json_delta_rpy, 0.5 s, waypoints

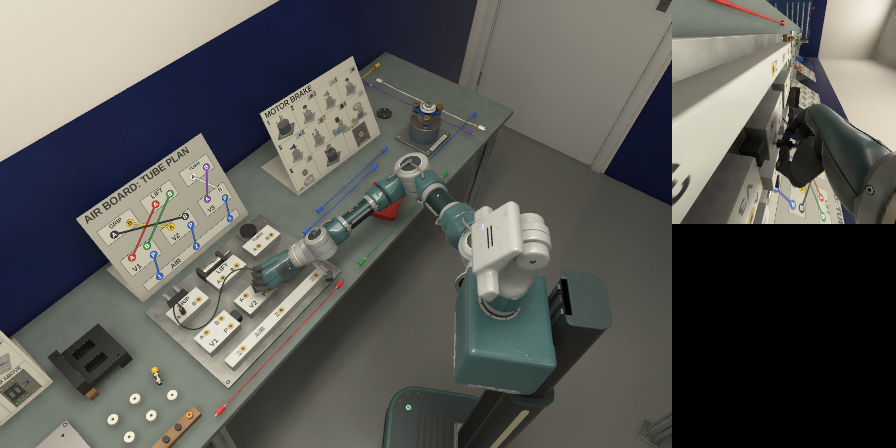R 633 -181 876, 78 -16 -60, 31 94 15, 1, tips 15 35 106, 18 57 110, 6 45 63, -10 43 56, -22 42 51. Base. Camera 293 534 2100, 10 -61 -79, -99 -16 0

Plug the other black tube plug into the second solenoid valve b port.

{"arm": {"position": {"x": -2.4, "y": -0.3, "z": -16.2}, "rotation": {"roll": 1.0, "pitch": -0.2, "yaw": 0.0}, "grip": 0.00, "thumb": {"thumb_x": 4.4, "thumb_y": 18.2, "thumb_z": -10.9}, "index": {"index_x": 5.3, "index_y": -21.1, "index_z": -15.2}, "middle": {"middle_x": 0.1, "middle_y": -0.2, "middle_z": 0.2}, "ring": {"ring_x": -0.5, "ring_y": -0.4, "ring_z": 0.1}, "little": {"little_x": 0.6, "little_y": -0.8, "little_z": 0.7}}, "base": {"forward": -0.2, "left": -0.1, "turn_left": 0.0}}
